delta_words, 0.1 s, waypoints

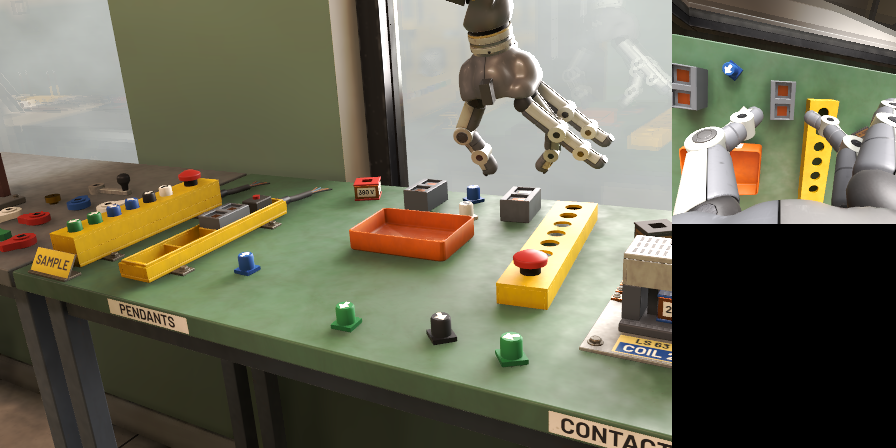R 239 278 1030, 20 96 19, 87 -9 -48, 56, tips 0 -41 176, 30 122 159, 0 39 178, -30 122 159. Base. Camera 371, -3 32 95, 100 10 0

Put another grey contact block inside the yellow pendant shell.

R down 10 tipaway 0 open 1t500500499i500503497m500501500r500503497 B500500500
